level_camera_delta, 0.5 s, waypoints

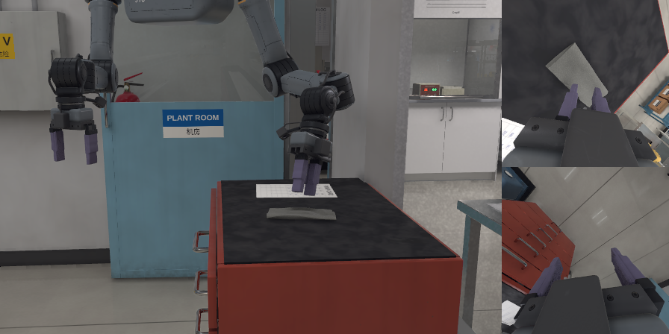R -438 232 1261, 0 100 0, -91 0 41, 94. L 120 286 1144, -18 92 -33, -75 -35 -56, 30. Camera 1271, 0 20 98, 100 1 0

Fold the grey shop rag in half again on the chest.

R500500500500500500500 L497502485522568473500
